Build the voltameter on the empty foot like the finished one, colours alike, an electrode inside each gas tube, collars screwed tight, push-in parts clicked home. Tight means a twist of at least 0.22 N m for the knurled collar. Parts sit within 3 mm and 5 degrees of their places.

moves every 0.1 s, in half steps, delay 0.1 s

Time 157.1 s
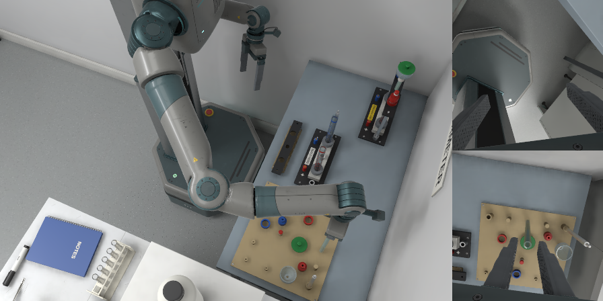C563 R563826348500600500460500408033e479758356 L504872518487592463538471412128e442822589

R497544502
R500544503
R500536503
R498522504
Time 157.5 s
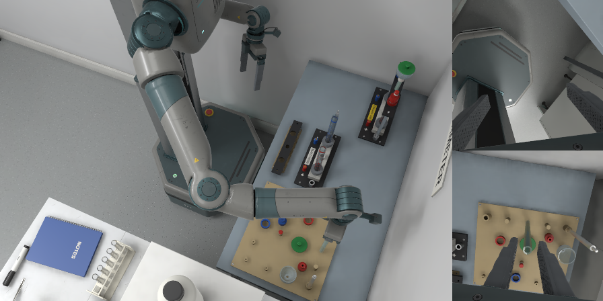C563 R563833348500600500460500408033e478760356 L504872518487592463538471412128e442822589

hold
R498500501
R498498501
R498498501500500500467
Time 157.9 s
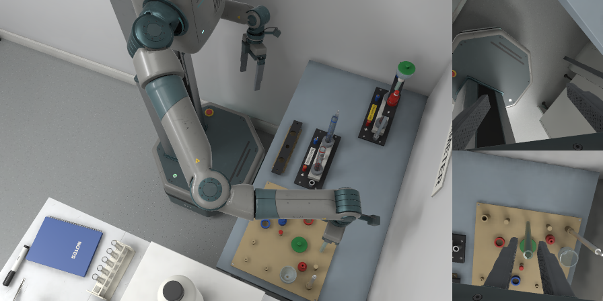C563 R563836348500600500460500408033e478762357 L504872518487592463538471412128e442822589

hold
hold
hold
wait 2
R500482503
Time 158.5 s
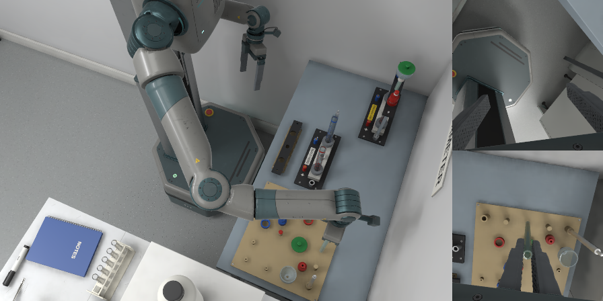C563 R563836348500600500460500408013e478762357 L504872518487592463538471412128e442822589

R500464503
R500436503
R500418507
R509420521
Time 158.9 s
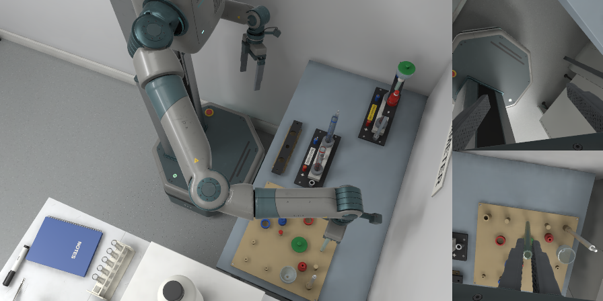C563 R563830348500600500460500408013e478760356 L504872518487592463538471412128e442822589

R519432541
R533450573
R544462597
R547470615e560498529
